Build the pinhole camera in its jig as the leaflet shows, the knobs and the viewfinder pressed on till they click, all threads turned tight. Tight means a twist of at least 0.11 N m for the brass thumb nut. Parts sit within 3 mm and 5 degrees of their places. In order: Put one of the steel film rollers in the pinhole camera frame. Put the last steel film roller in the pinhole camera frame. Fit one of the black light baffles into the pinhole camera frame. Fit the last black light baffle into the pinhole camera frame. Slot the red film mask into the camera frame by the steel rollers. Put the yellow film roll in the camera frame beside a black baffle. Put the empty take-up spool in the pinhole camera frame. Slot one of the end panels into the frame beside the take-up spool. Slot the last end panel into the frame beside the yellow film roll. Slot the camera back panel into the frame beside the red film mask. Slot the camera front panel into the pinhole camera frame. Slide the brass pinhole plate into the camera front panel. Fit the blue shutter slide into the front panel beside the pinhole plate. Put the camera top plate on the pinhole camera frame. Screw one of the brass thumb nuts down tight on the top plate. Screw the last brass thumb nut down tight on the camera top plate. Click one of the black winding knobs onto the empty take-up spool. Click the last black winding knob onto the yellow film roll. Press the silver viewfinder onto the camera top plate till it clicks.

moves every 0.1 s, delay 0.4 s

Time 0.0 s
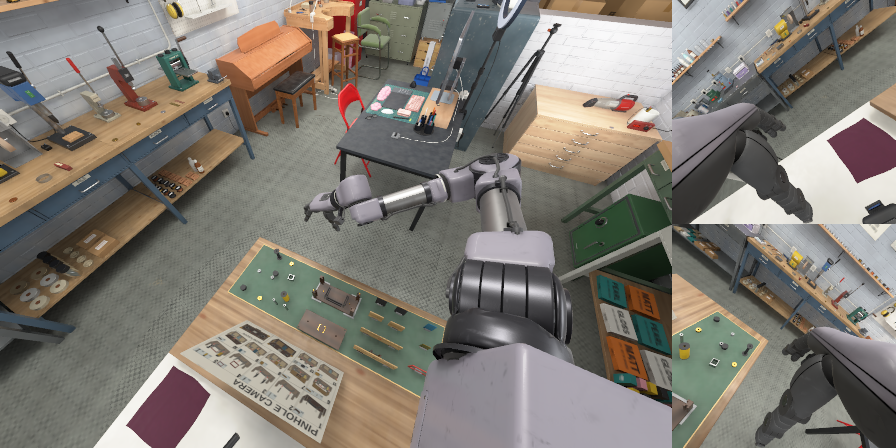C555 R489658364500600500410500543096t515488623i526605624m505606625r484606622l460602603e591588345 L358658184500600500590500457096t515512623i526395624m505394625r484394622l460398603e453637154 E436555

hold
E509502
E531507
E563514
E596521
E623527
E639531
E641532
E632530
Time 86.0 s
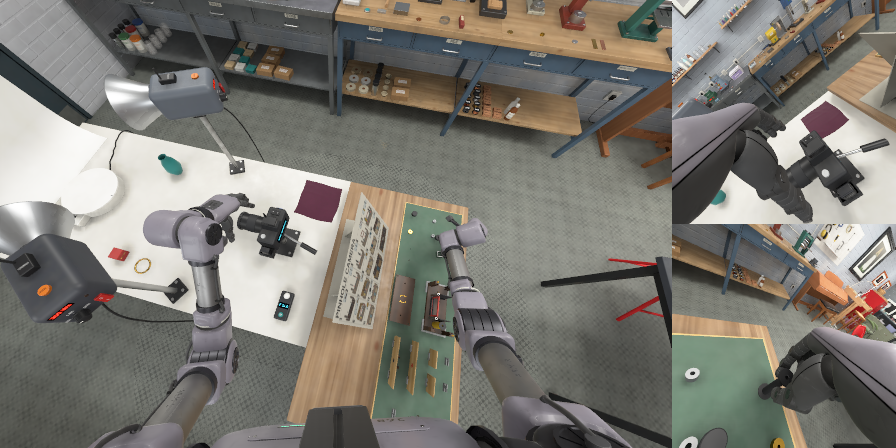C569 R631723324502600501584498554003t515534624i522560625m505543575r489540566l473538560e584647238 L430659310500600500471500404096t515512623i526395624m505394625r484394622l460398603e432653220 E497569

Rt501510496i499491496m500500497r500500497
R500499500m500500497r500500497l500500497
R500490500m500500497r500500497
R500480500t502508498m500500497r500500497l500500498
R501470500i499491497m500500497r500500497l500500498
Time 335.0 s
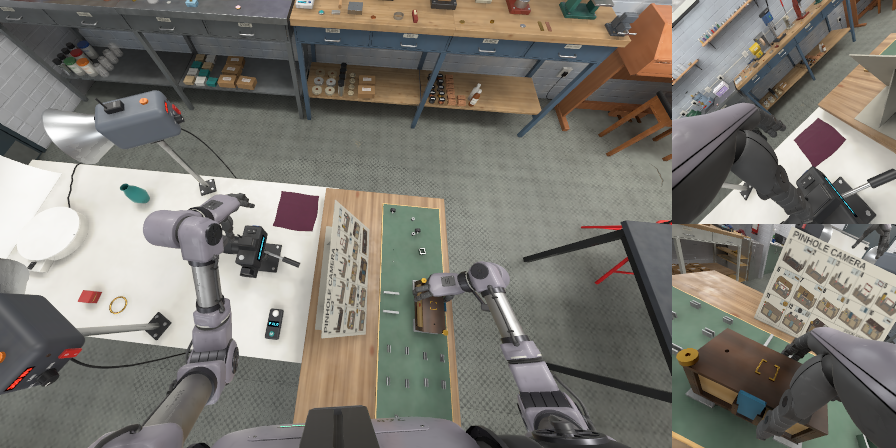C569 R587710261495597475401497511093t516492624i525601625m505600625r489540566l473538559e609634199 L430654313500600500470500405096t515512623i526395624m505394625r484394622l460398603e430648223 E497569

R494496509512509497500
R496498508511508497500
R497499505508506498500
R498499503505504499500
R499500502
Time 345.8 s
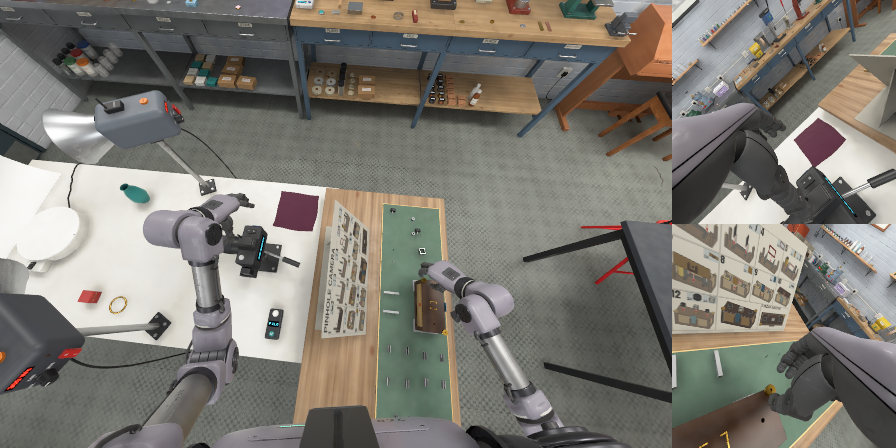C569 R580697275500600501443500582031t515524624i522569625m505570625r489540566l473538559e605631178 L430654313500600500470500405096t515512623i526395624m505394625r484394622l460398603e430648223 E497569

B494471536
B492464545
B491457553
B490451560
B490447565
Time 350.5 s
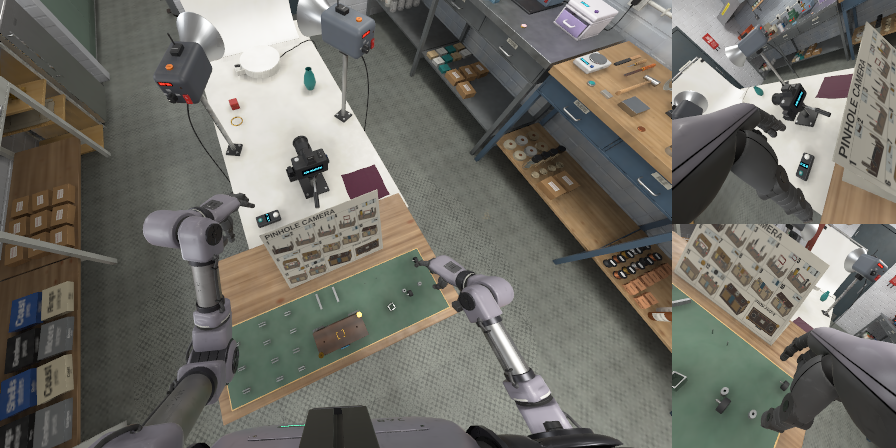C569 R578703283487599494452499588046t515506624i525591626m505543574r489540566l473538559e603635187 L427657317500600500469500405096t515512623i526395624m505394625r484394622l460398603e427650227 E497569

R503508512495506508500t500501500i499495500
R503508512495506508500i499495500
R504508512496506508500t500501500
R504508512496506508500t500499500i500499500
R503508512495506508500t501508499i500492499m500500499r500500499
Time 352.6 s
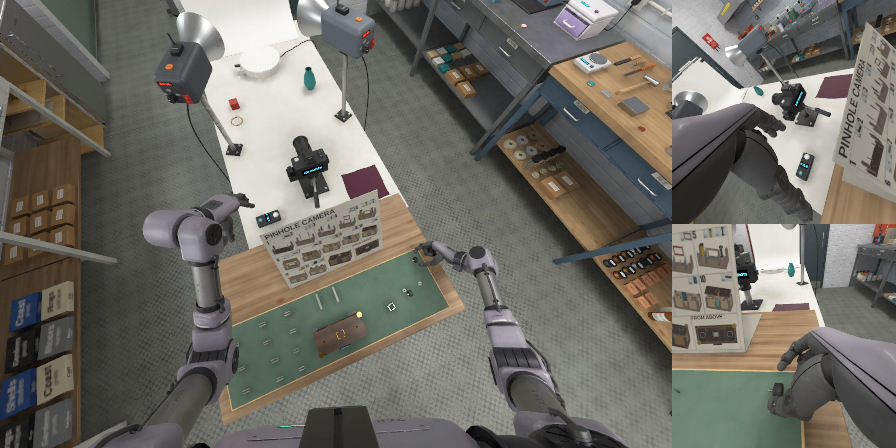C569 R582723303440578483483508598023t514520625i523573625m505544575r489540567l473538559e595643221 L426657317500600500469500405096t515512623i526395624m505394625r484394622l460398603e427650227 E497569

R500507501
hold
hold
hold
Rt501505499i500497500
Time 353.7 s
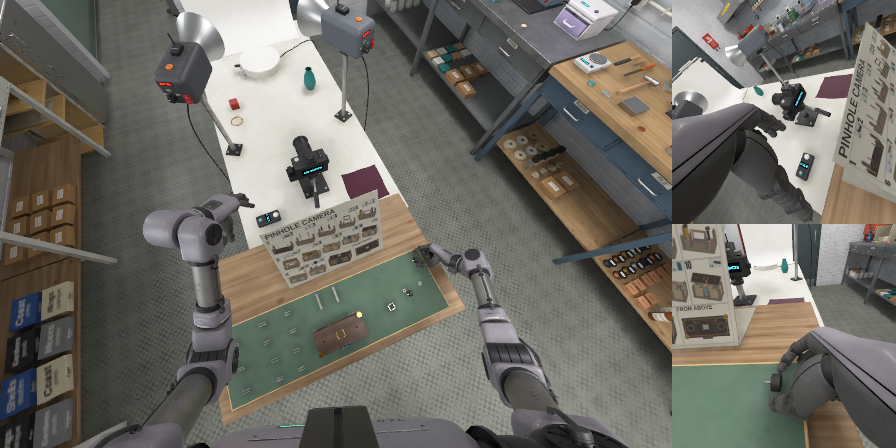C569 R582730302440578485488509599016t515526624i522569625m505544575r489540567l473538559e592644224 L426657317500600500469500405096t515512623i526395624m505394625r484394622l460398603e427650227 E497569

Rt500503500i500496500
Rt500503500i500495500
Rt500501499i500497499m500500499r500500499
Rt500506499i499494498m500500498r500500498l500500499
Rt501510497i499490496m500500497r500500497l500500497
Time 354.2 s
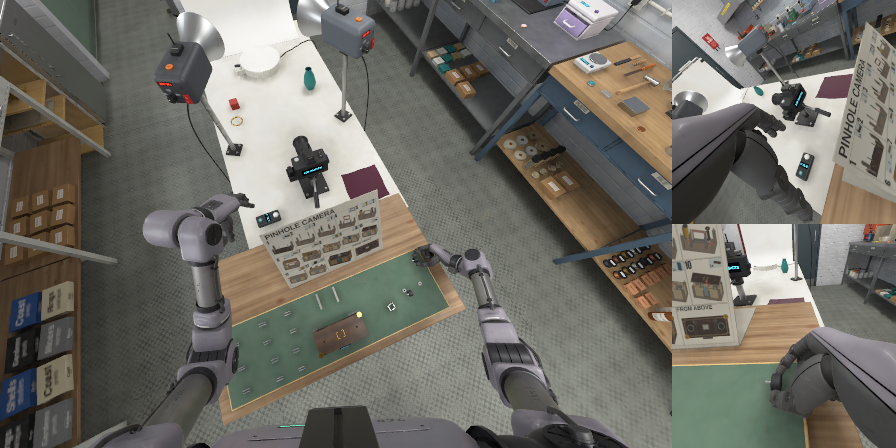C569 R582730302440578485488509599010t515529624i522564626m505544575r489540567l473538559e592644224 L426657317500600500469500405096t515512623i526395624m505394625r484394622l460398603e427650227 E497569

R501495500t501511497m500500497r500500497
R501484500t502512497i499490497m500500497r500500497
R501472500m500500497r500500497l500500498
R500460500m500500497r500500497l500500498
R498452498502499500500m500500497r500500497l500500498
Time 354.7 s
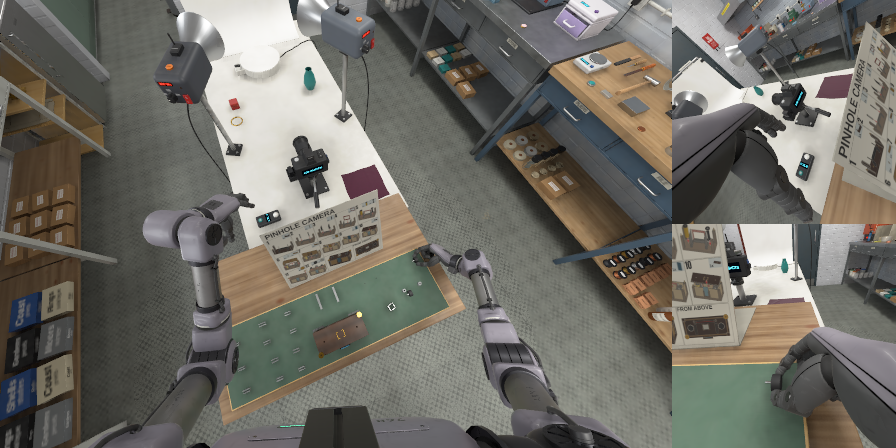C569 R582729302439578485488509599008t514530624i522562625m505544572r489540564l473538557e592644223 L426657317500600500469500405096t515512623i526395624m505394625r484394622l460398603e427650227 E497569

R494449495504497499500t502510498m500500497r500501497l500501498
R485457487510492498500
R474476476517485496500m500500497r500501498l500501498
R466490468523480494500
R465497466524479493500t503510497m500500497r500501498l500501498
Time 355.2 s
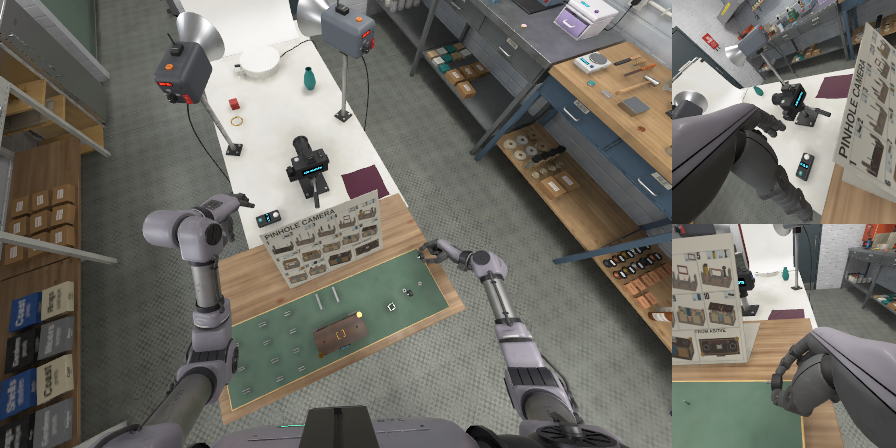C569 R581708301441580487486507599008t514530624i522563625m505544567r489540559l473538554e603639209 L427657317500600500469500405096t515512623i526395624m505394625r484394622l460398603e426650227 E497569

R465499467524479492500
R466500467525478492500
R466500467524478493500m500501499r500501499l500501499
R466500466524478493500
R465501466524479493500
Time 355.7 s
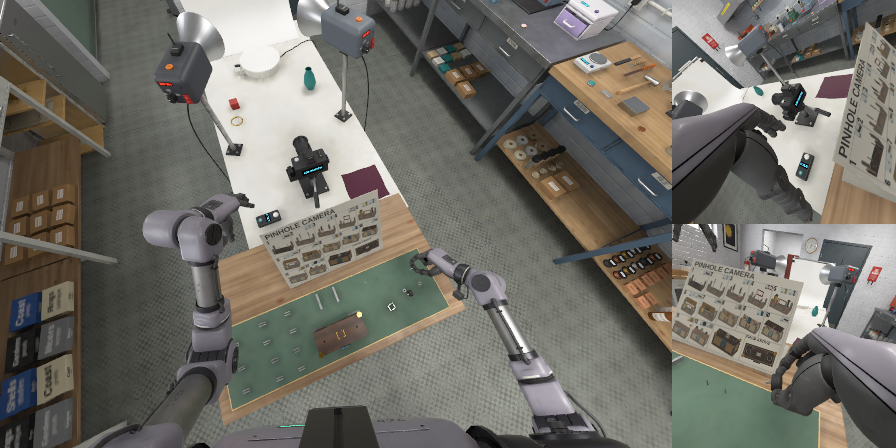C569 R565701287455589502453474584008t515530624i522563625m505544563r488542556l472540551e604635191 L427657317500600500469500405096t515512623i526395624m505394625r484394622l460398603e427650227 E497569

R466501466524479493500
R466501466524479492500
R466501466525478492500
R466501466524478492500
R468502467524478492500
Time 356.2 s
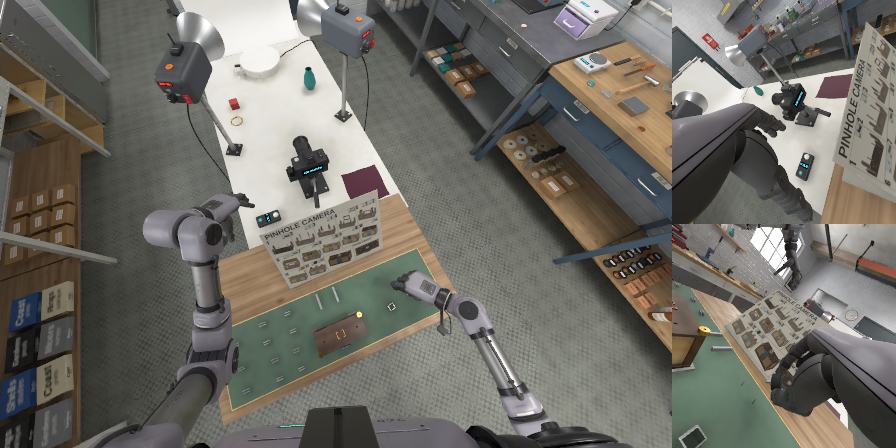C569 R547701270463589527422455543009t515530624i522563625m505545562r488543555l472541551e596635177 L426657317500600500469500405096t515512623i526395624m505394625r484394622l460398603e427650227 E497569

R468502467523479493500
R468502467523479493500
R470502470522480493500
R473503473520482493500
R480505480514486495500
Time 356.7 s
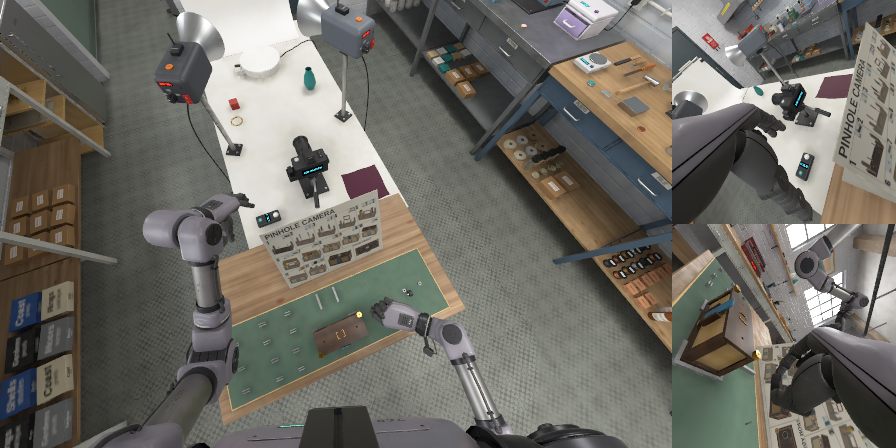C569 R529701253461577551409461488009t515530624i522563625m505545562r488543555l472541551e578635163 L427657317500600500469500405096t515512623i526395624m505394625r484394622l460398603e427650227 E497569

R487507486509490497500
R493506493505494498500
R497503497
R499501500
hold
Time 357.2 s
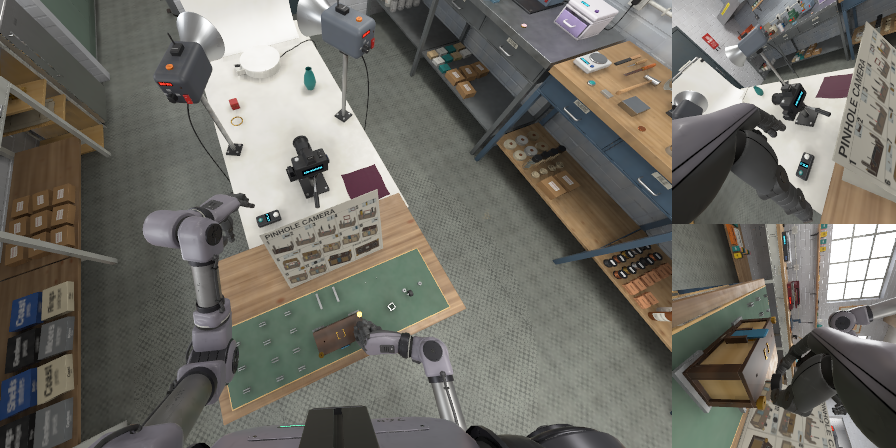C569 R516702241453563561414481453009t515530624i522563625m505545562r488543555l472541551e560634156 L426657317500600500469500405096t515512623i526395624m505394625r484394622l460398603e427650227 E497569

R500500500
R500500500
R500501500
R500503500500500501500
R500504500
R500504500
R500505500
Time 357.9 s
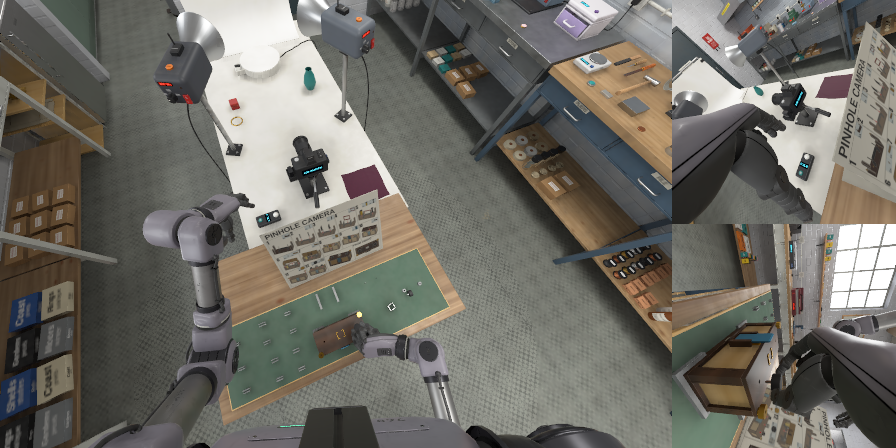C569 R515703240452563561415482451009t515530624i522563625m505545562r488543555l472541551e558634156 L427657317500600500469500405096t515512623i526395624m505394625r484394622l460398603e427650227 E497569

R500505500
R500506500
R500506500
R500505500
R500504500
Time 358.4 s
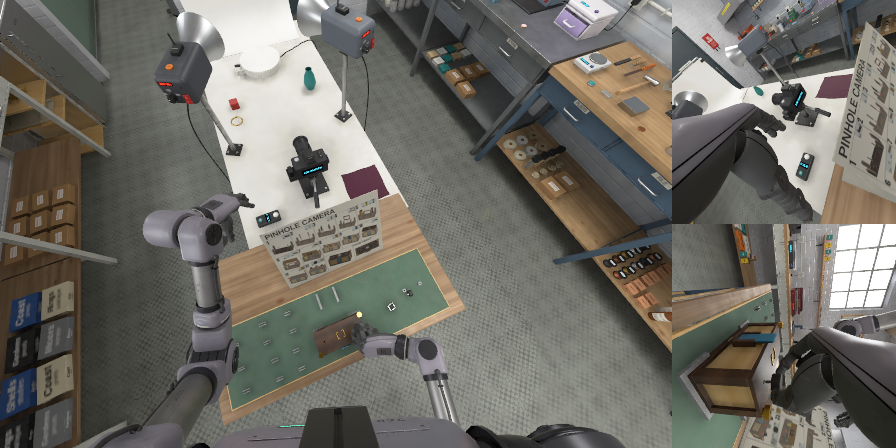C569 R515706240451562561415481451009t515530624i522563625m505545562r488543555l472541551e559635157 L426657317500600500469500405096t515512623i526395624m505394625r484394622l460398603e427650227 E497569

hold
R500500500
hold
R500500500
hold
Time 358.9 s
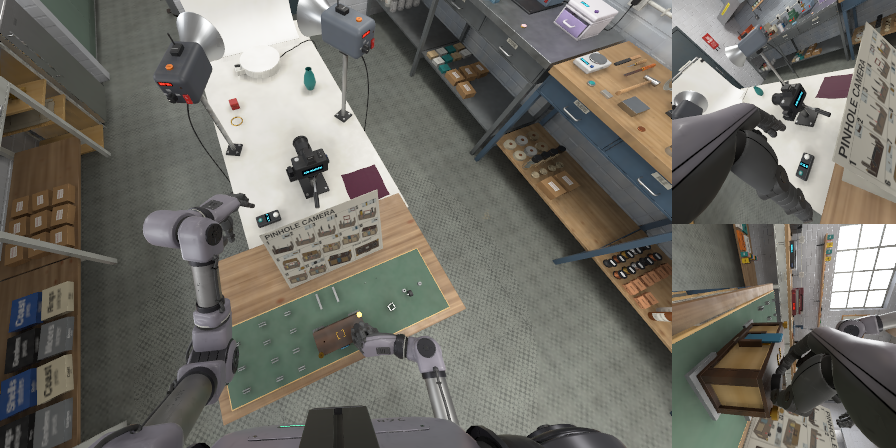C569 R515708240451562561415481451009t515530624i522563625m505545562r488543555l472541551e559636158 L427657317500600500469500405096t515512623i526395624m505394625r484394622l460398603e427650227 E497569

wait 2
Rt503513496i499487495m500500501r500500501
Rt503521493i498479492l500499501
R500501500t504524491i498477490
R500502500t504525491i498476490
R500503500l500501500
R500504500m500500499r500500499
R500505500
R500506500
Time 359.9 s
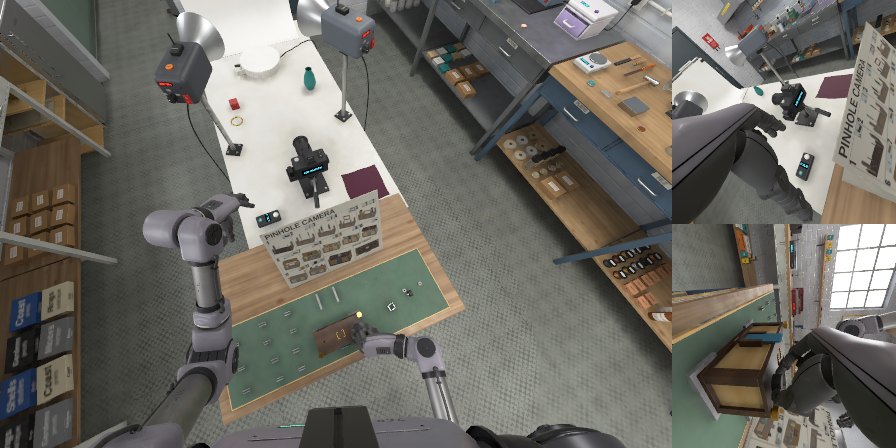C569 R515708240451562561415481451007t514531624i522562625m505545563r488543556l472540551e559636158 L427657317500600500469500405096t515512623i526395624m505394625r484394622l460398603e427650227 E497569

R500507500500500499500
R500509500t505524492
R500500500500500500500
R500500500500500499500
hold
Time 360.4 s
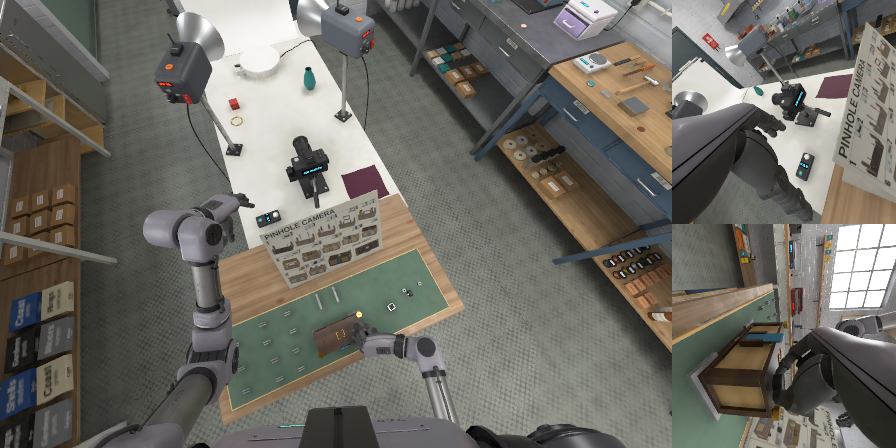C569 R515708240451562561415481451007t513531624i522562625m505545562r488543555l472541551e559636159 L427657317500600500469500405096t515512623i526395624m505394625r484394622l460398603e427651227 E497569

hold
hold
hold
R500499501500500499500
hold
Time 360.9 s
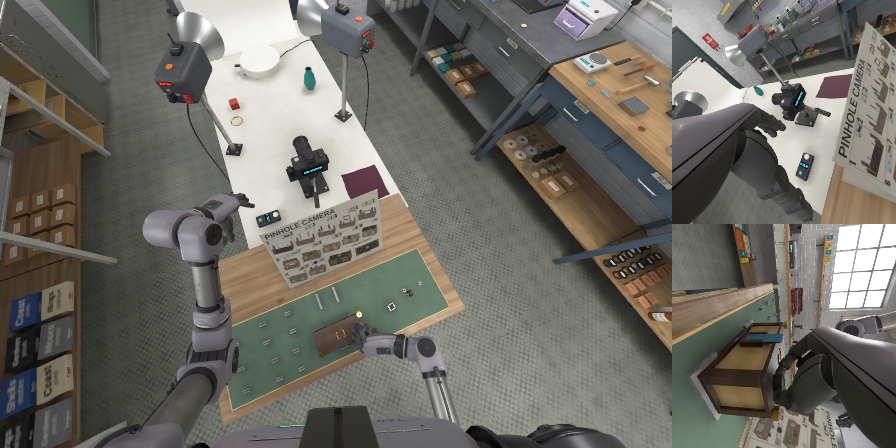C569 R515708240451562561415481451007t512531624i522562625m505545562r488543555l472541551e559636158 L427656317500600500469500405096t515512623i526395624m505394625r484394622l460398603e427650227 E497569

R500499501
hold
hold
Rt504518494i499482493
Rt501506498i499494498
R500500500t500499500i500501500
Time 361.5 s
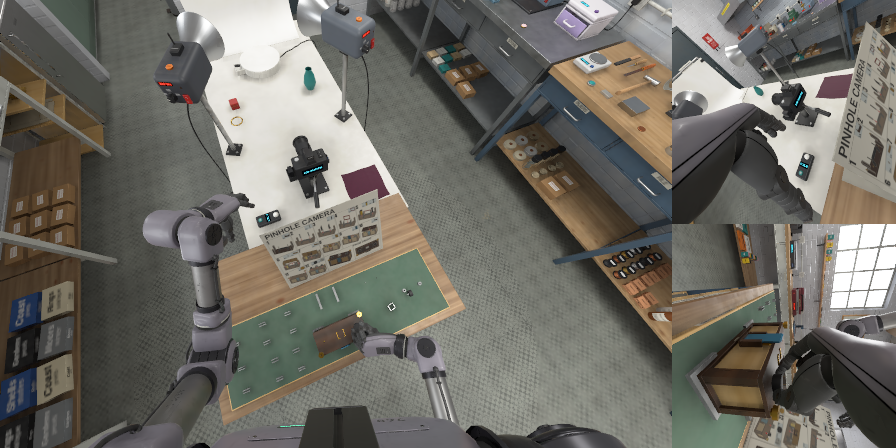C569 R515708240451562561415482451007t513531624i522562625m505545562r488543555l472541551e559635158 L426657317500600500469500405096t515512623i526395624m505394625r484394622l460398603e427650227 E497569

hold
Rt500499500
Ri500501500
Rt500497500i500502500
Rt501492500i501507500m500499503r500499503l500499502
Rt502490500i501509500m500499506r500497506l501498505
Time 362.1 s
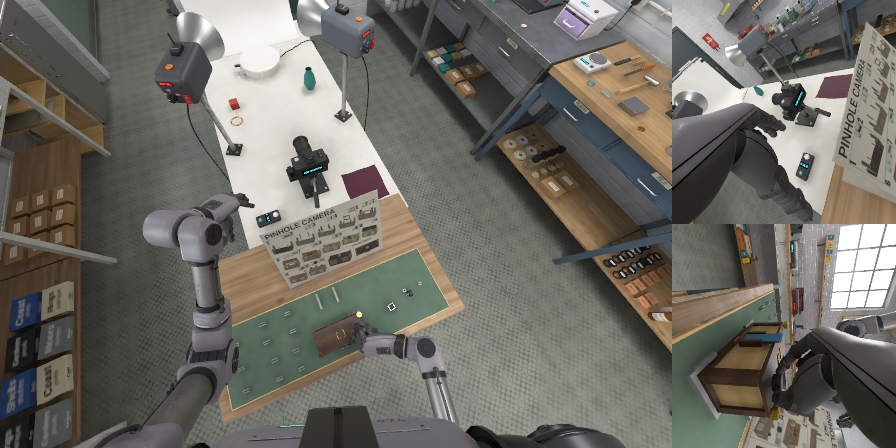C569 R515708240451562561415482451010t512529624i522564626m505545562r488543555l472541551e559635158 L426657317500600500469500405096t515512623i526395624m505394625r484394622l460398603e427650227 E497569

Rt502493500i501507500m500500507r500498507l501498506
Ri500503500m500500506r500498506l500498505
R500500500m500500506r500500505l500499504
R500499500t501499500
R500491500499500500500t502499501m500500503r500500502
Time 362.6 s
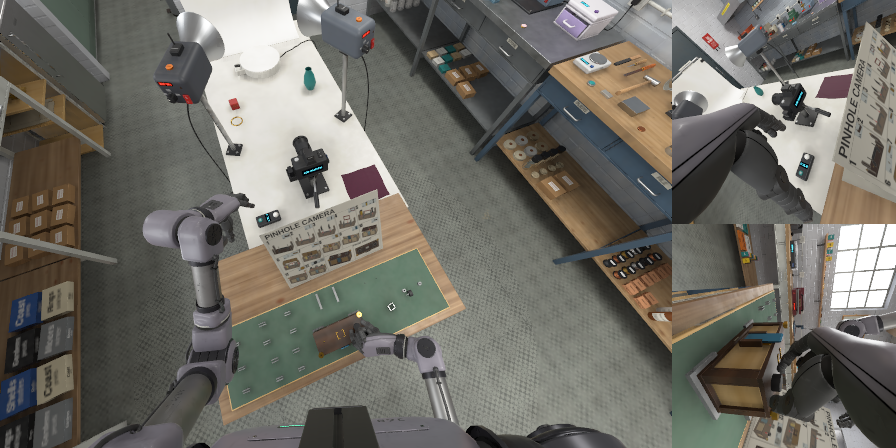C569 R515708240451562561415482451023t514521624i523573626m505544568r489540561l473539555e559635158 L426657317500600500469500405096t515512623i526395624m505394625r484394622l460398603e427650227 E497569

R501484501497501500500
R502486502491503499500t501500500
R503491503485505498500t500501500
R504496504481506498500
R505499505479506497500t499500500
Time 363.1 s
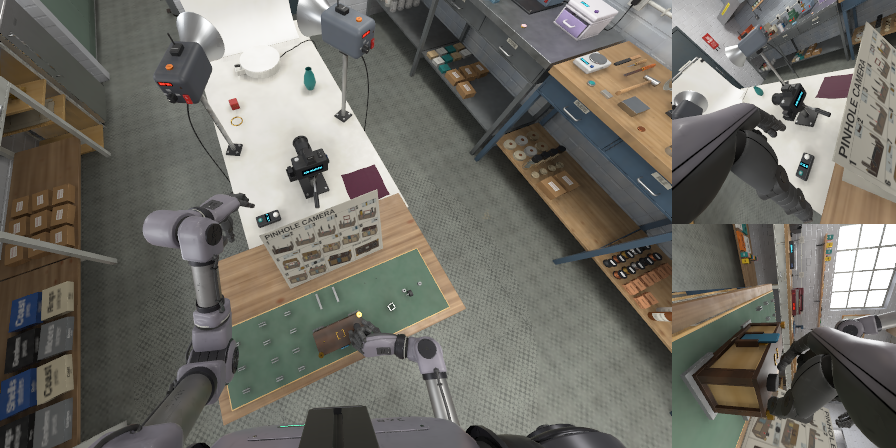C569 R515704240452563560415481452024t515519625i523573626m505544574r489540566l473538559e559634157 L427657317500600500469500405096t515512623i526395624m505394625r484394622l460398603e427650227 E497569

R505500506479506497500
R504500506478506497500
R505500505478506497500
R505500505480506498500
R504501504482506498500
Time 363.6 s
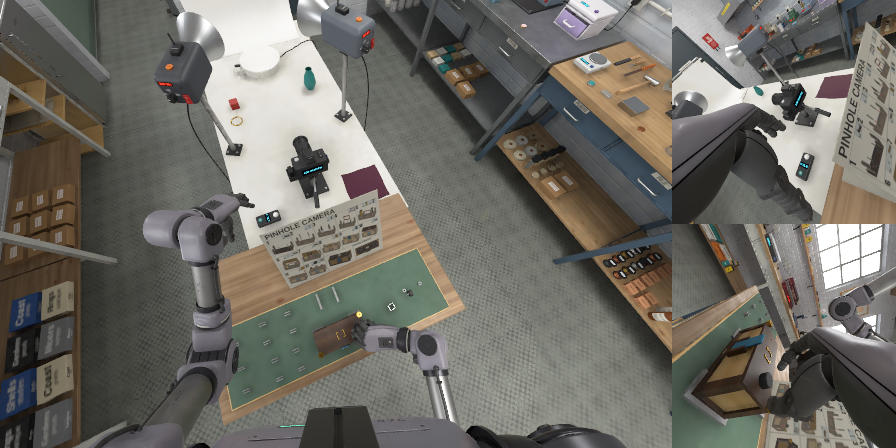C569 R518703242460583540409471469024t515520625i523573626m505544574r489540566l473538559e556637160 L426657317500600500469500405096t515512623i526395624m505394625r484394622l460398603e427650227 E497569

R504503504485505498500
R502505503489503499500
R502505502493502499500
R501503500
R500502500
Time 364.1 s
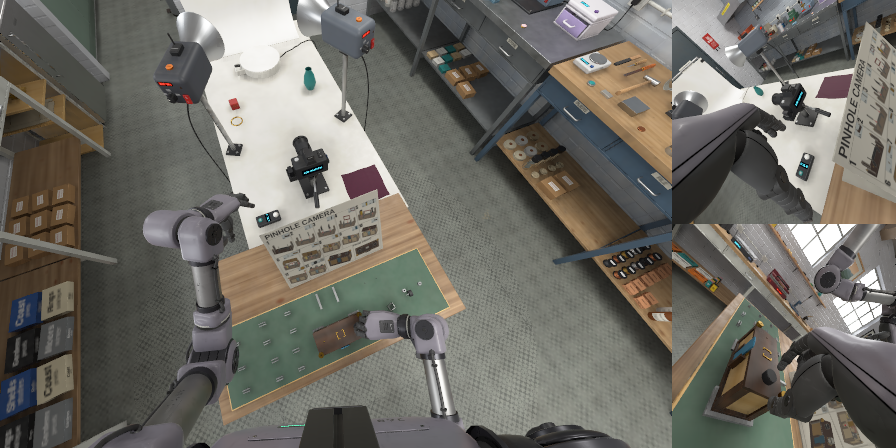C569 R521704243466593512406467490024t515520625i523573626m505544574r489540566l473538559e556642167 L426657317500600500469500405096t515512623i526395624m505394625r484394622l460398603e427650227 E497569

R500501500
hold
hold
R500502500
R500503500
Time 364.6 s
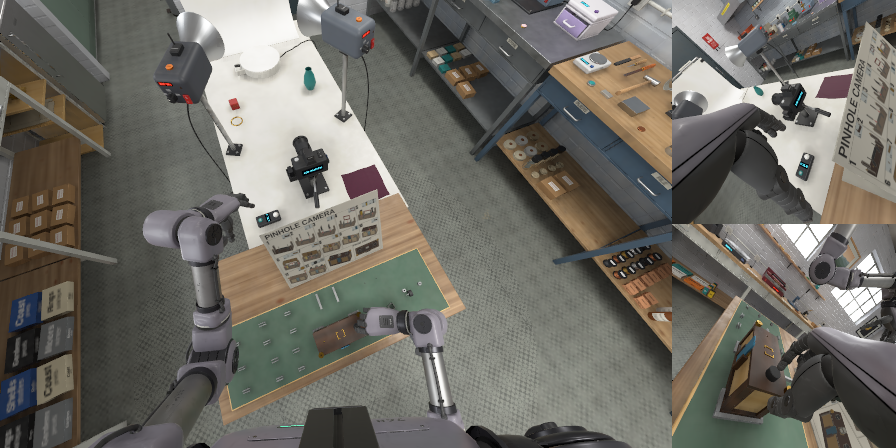C569 R521705243467594507406467494024t515520625i523573626m505544574r489540566l473538559e556643169 L426657317500600500469500405096t515512623i526395624m505394625r484394622l460398603e427650227 E497569

R500504500
R500504500
R500504500
R500504500
R500505500
R500506500
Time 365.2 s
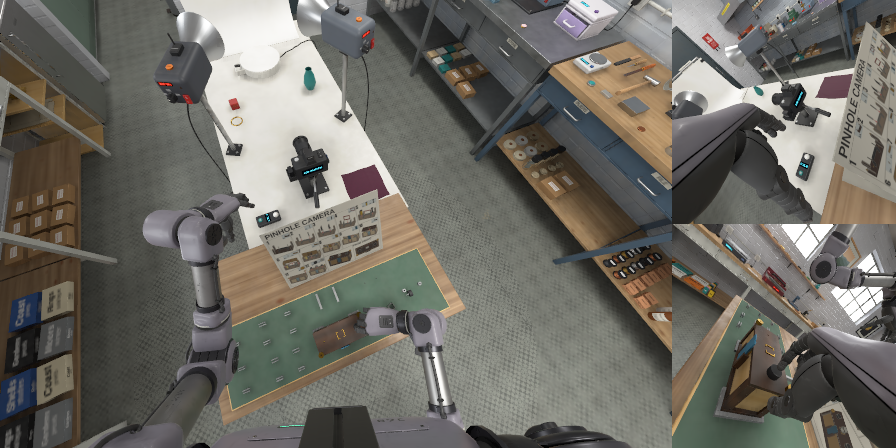C569 R521707243467594507406467494024t515520625i523573626m505544574r489540566l473538559e556643169 L426657317500600500469500405096t515512623i526395624m505394625r484394622l460398603e427650227 E497569

R499507500i500498500
R499508499i500497500
R499509499
R499510499500500498500i500497501
R499500500500500499500i499496501
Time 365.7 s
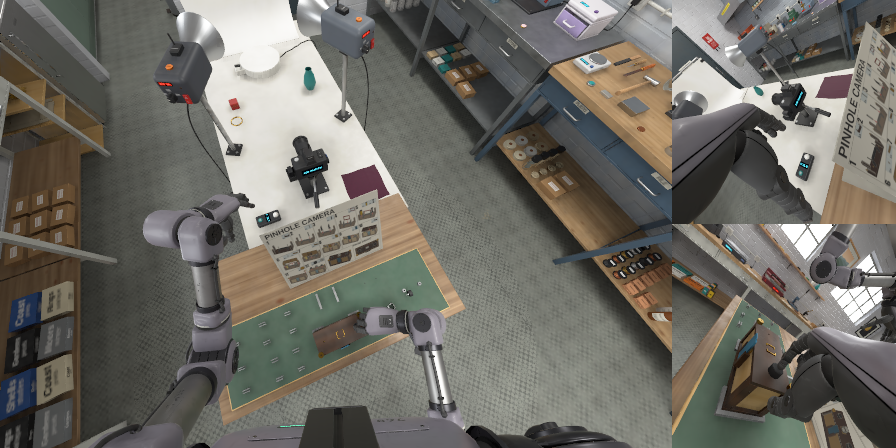C569 R521707243466594507406466494025t515520625i523575625m505544574r489540566l473538559e557643170 L427657317500600500469500405096t515512623i526395624m505394625r484394622l460398603e427650227 E497569

hold
Ri499495500
Ri500498500
Ri500499500
hold
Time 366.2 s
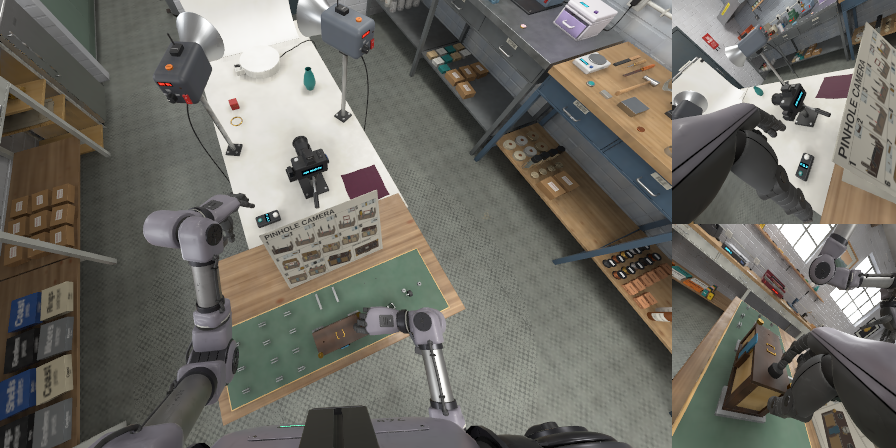C569 R521707243465593506406465493024t515520625i523573626m505544574r489540566l473538559e558644170 L426657317500600500469500405096t515512623i526395624m505394625r484394622l460398603e426651227 E497569

R500501499500500498500
R500496499
R499491499i500499499
R500485500
R500482500i500501500
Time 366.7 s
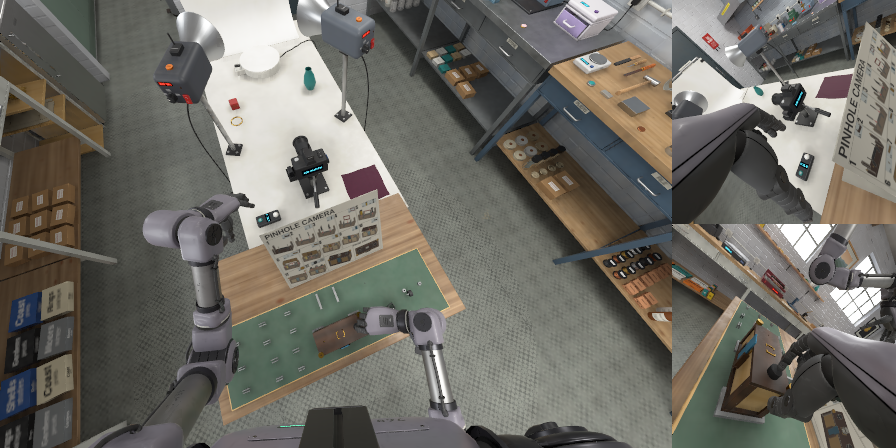C569 R521707243466594506406466494023t515520625i523573626m505544574r489540566l473538559e557643170 L427657317500600500469500405096t515512623i526395624m505394625r484394622l460398603e427650227 E497569

R500483500
R500486500i500501500
hold
R500499500500500500500
R500500500
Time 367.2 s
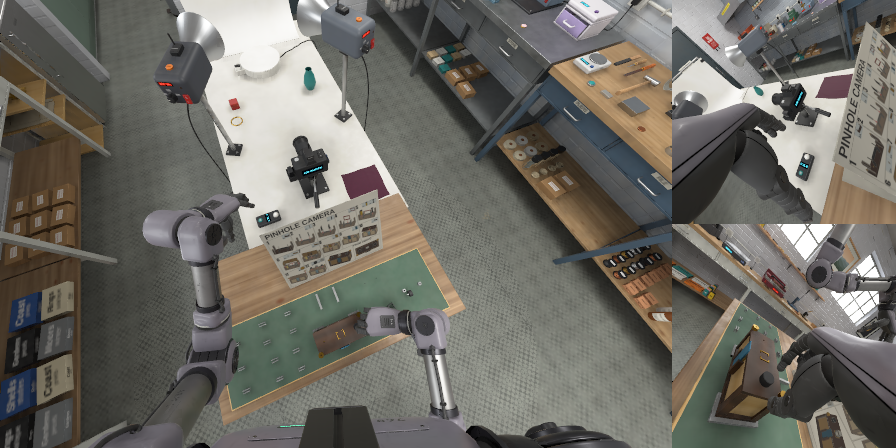C569 R521700243467594507406467494023t515520625i523572626m505544574r489540566l473538559e556642168 L427657317500600500469500405096t515512623i526395624m505394625r484394622l460398603e427650227 E497569

hold
B499502499
B494510495
B486523489
B478535483
B473543480
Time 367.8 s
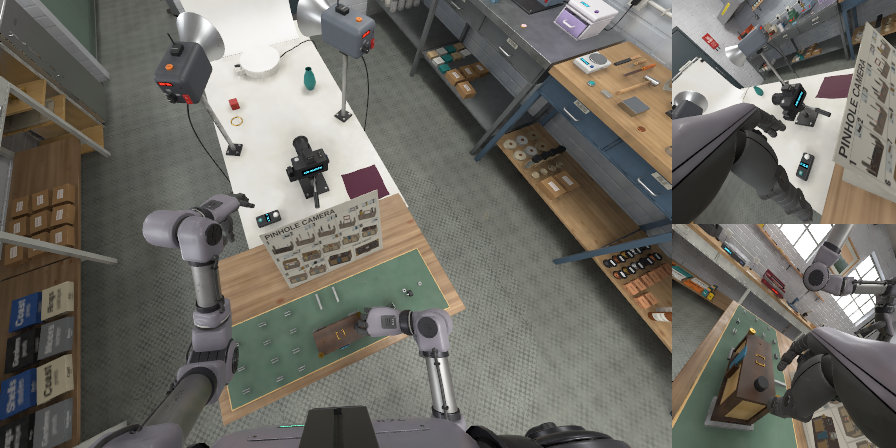C569 R521698243467594507406467494023t515520625i523573625m505544574r489540566l473538559e556642167 L427657317500600500469500405096t515512623i526395624m505394625r484394622l460398603e426650227 E497569

B473544479
B476539481
B482529486
B491514493
hold
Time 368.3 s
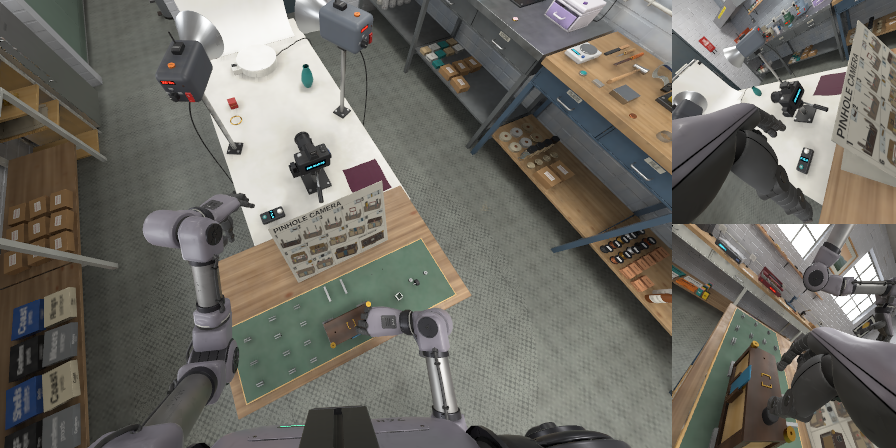C568 R521696239467594506406467493023t515520625i523573625m505544574r489540566l473538559e554640161 L425655312500600500470500404096t515512623i526395624m505394625r484394622l460398603e424649221 E497569

hold
hold
hold
hold
R509500507497504500500
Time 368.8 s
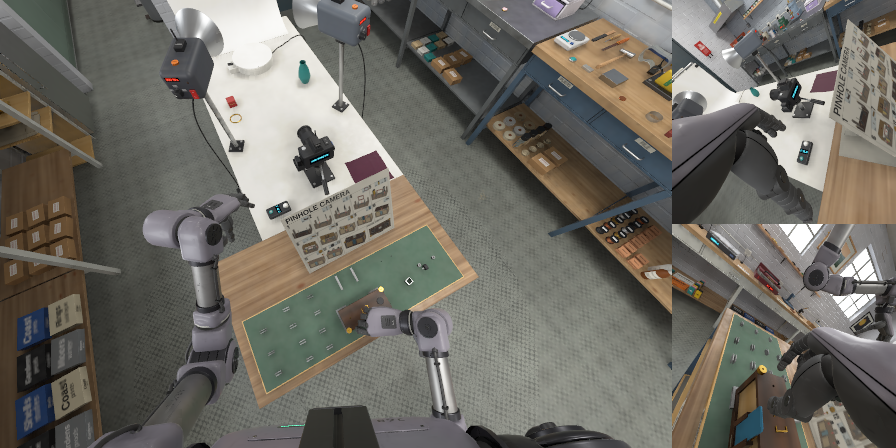C568 R524695241467594506406468493023t515520625i523573625m505544574r489540566l473538559e560640165 L429654314500600500470500404096t515512623i526395624m505394625r484394622l460398603e430648223 E497569

R518500515494509500500
R528500522491513500500
R533501526489516501500
R539501530487518501500
R541501532487519500500
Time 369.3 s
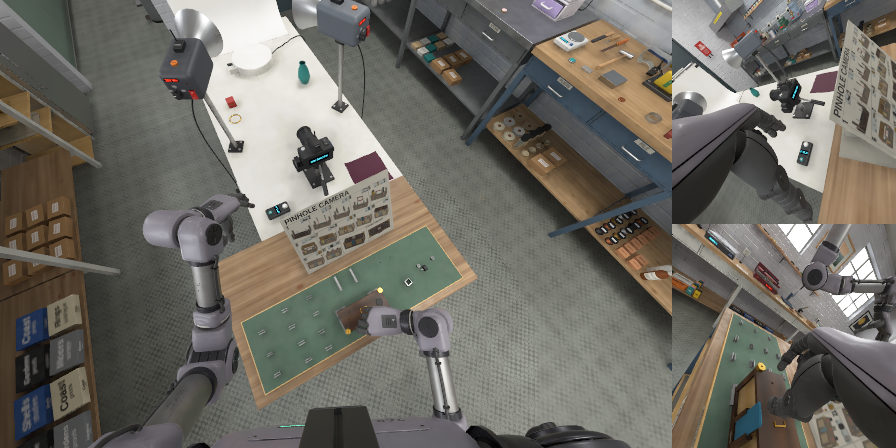C568 R526696242467594505406467498023t515520625i523573625m505544574r489540566l473538559e567640167 L428654313500600500470500404096t515512623i526395624m505394625r484394622l460398603e429648223 E497569

R542501533486521500500
R543501534486521500500
R544501534486521500500
R542501533487520500500
R542502532486520500500
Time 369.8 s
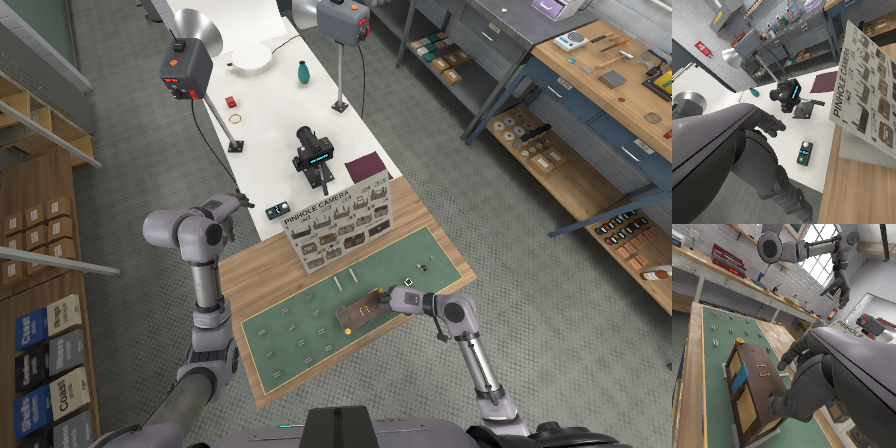C568 R545696257467594493411471534023t515520625i523573625m505544574r489540566l473538559e597636179 L428654313500600500470500404096t515512623i526395624m505394625r484394622l460398603e429648223 E497569

R544502533486521500500
R543501533487521500500
R543502532486520500500
R542505532486520500500
R538512529487518500500
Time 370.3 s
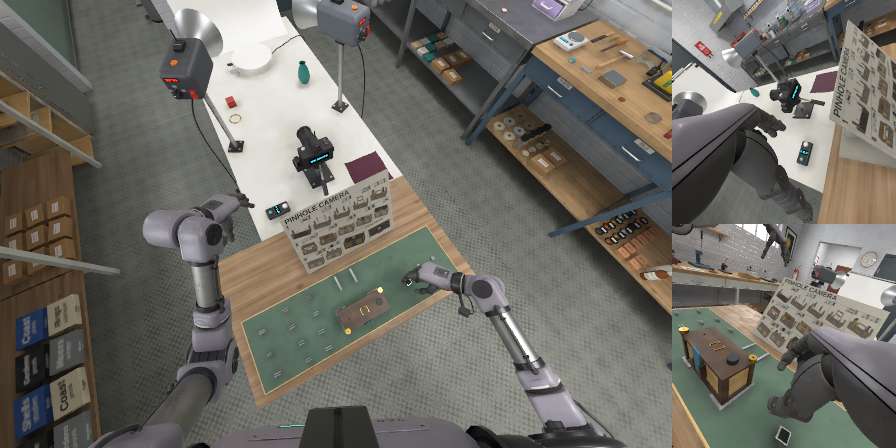C568 R569696275461590482431485571024t515520625i523573625m505544574r489540566l473538559e614629194 L428654313500600500470500404096t515512623i526395624m505394625r484394622l460398603e429648223 E497569

R527527520491513499500
R513541510496507499500
R503545503
R499539500
R499530499
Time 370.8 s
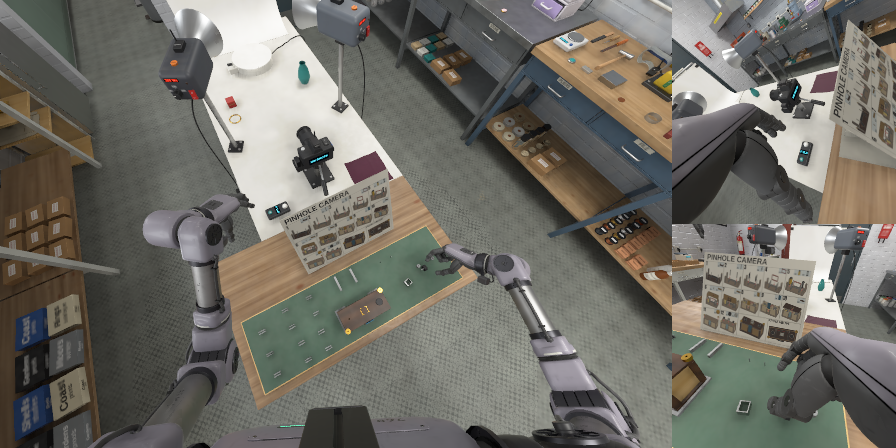C568 R590700291453584475461505592023t515520625i523573625m505544574r489540566l473538559e614630208 L428654313500600500470500404096t515512623i526395624m505394625r484394622l460398603e430648223 E497569

R499520499
R499510500
hold
hold
hold
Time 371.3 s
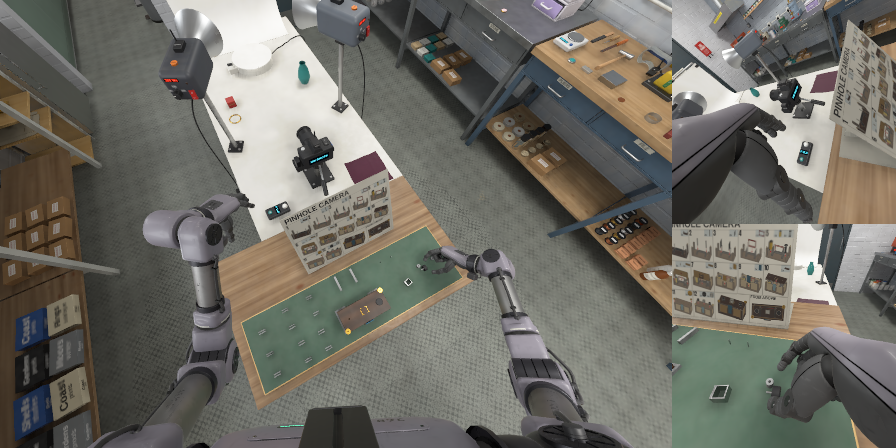C568 R592719292452584475464507593023t515520625i523573625m505544574r489540566l473538559e603638216 L428654313500600500470500404096t515512623i526395624m505394625r484394622l460398603e430648223 E497569

R501506499500503500500
R501512499499506500500
R500516499499505500500
R500515500500503499500
R500509500
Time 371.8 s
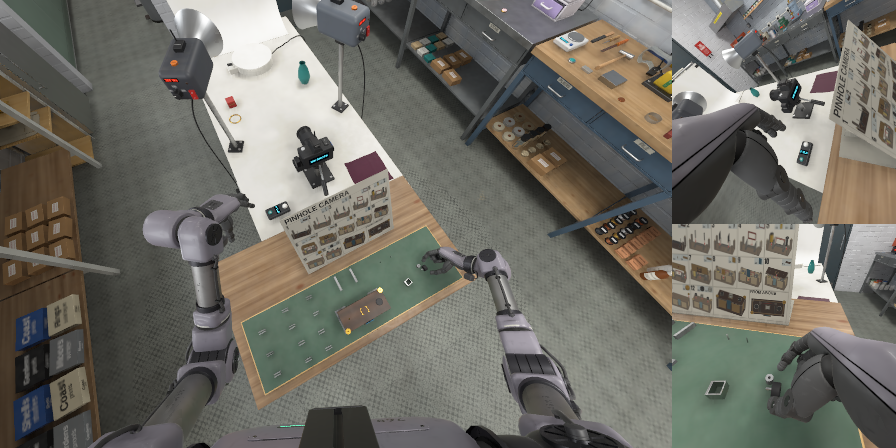C568 R592722293452584476466507594023t515520625i523573625m505544574r489540566l473538559e602638217 L428654313500600500470500404096t515512623i526395624m505394625r484394622l460398603e429648223 E497569

hold
hold
hold
Rt500504500i500497500
Rt500505500i499496500
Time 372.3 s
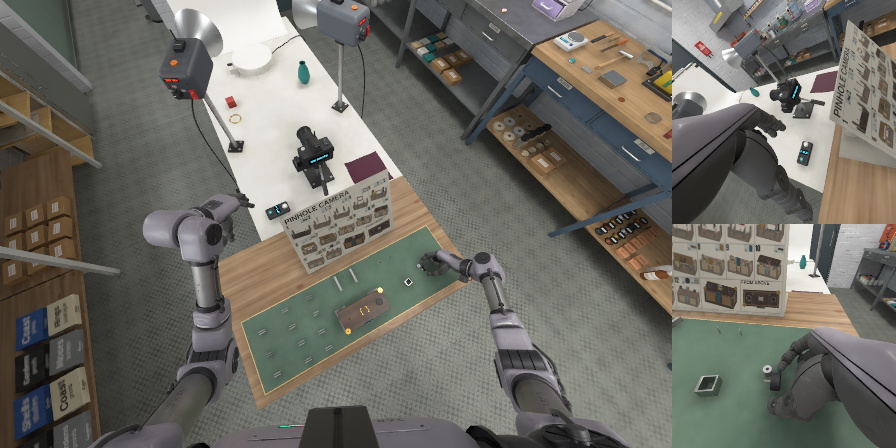C568 R592727292451584478471508595023t515520625i523573625m505544574r489540566l473538559e600640219 L428654313500600500470500404096t515512623i526395624m505394625r484394622l460398603e429648223 E497569

Rt500505500
Rt500505500i500496500
Rt500505500i500496500
Ri500496500
Rt500505500i500496500
Rt500504500i500496500
Rt500505500i500501500
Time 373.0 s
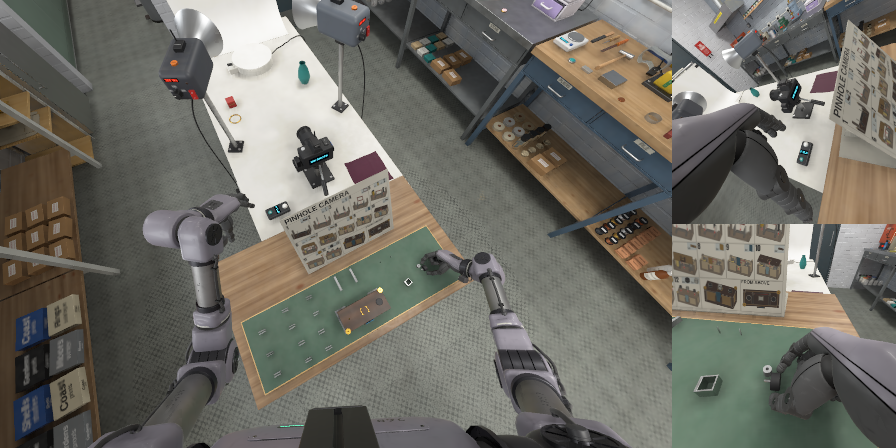C568 R592727292451585478471508595015t515526625i522568625m505544574r489540566l473538559e600640219 L428654313500600500470500404096t515512623i526395624m505394625r484394622l460398603e429648223 E497569

Rt501503499i500497499
Rt501507498i499492498m500500498r500500498l500500498
Rt501510496i499487496m500500497r500500497
R500494500t501510497m500500497l500500497
R500485500t501511497m500500497r500500497
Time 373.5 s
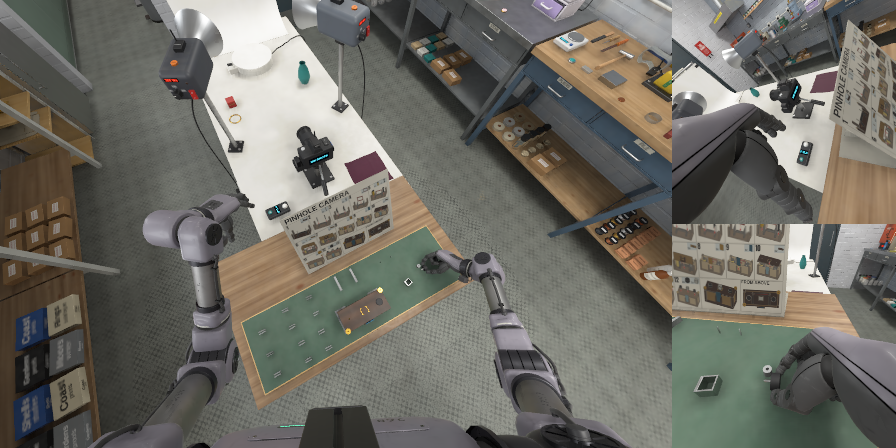C568 R592727292451585478471508595009t515530625i522566626m505544574r489540566l473538559e600640219 L428654313500600500470500404096t515512623i526395624m505394625r484394622l460398603e429648223 E497569

R501473500m500500497r500500497l500500498
R501462500t502512497m500500497l500500498
R499454499501499500500m500500497r500500497l500500498
R495449497503498500500
R485456491509493499500t503511497m500500497r500501497l500501498
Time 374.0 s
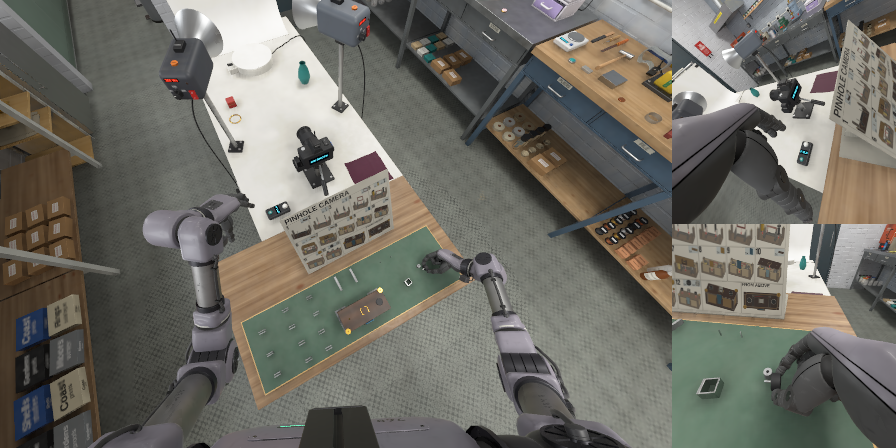C568 R592723292451585478471508595008t514531624i522563625m505544570r489540562l473538556e603638214 L428654313500600500470500404096t515512623i526395624m505394625r484394622l460398603e429648223 E497569

R470474482516486498500
R459488475522482496500i499489497m500500497r500501498l500501498
R456496472525480496500
R458499472525480495500
R459500474525480495500t503511497m500501499r500502499l500501499
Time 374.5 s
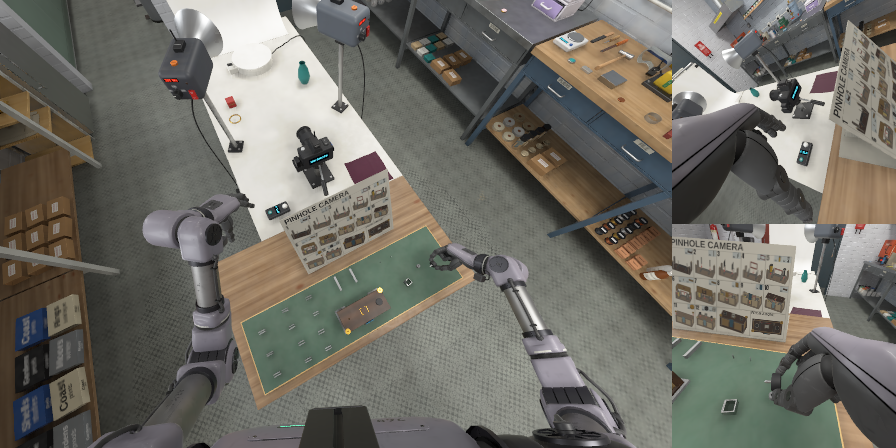C568 R588700290455588483464500593008t514531624i522563625m505544566r488541558l473538554e616628199 L429654313500600500470500405096t515512623i526395624m505394625r484394622l460398603e429648223 E497569

R457500473525480495500
R458501473525480495500
R459501473525480495500
R459501473525480495500
R458501472525479495500
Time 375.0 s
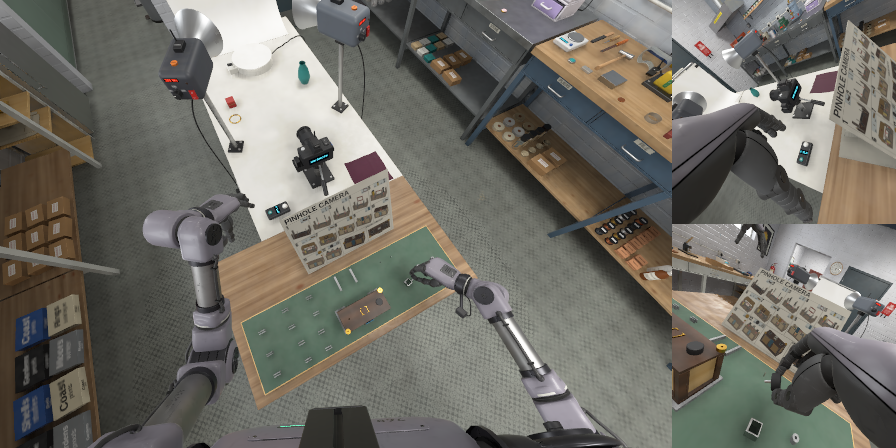C568 R566698276466594510432468566008t514531624i522563625m505544563r488542556l472539552e609629182 L428654313500600500470500404096t515512623i526395624m505394625r484394622l460398603e429648223 E497569

R459501474524480495500
R459502473524479495500
R459502474524480495500
R459503474525480495500
R460503474524480495500
